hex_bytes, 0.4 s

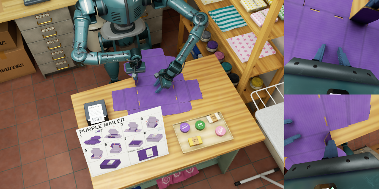R -88 1498 1081, -7 100 -2, -99 -7 -14, 0. L 39 1544 1034, -50 86 -8, -16 0 99, 40. Base. Camera 2442, -3 84 54, 100 3 0

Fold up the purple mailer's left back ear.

7FD6798F584D7F6800FF6800800800800800800A2D800800800
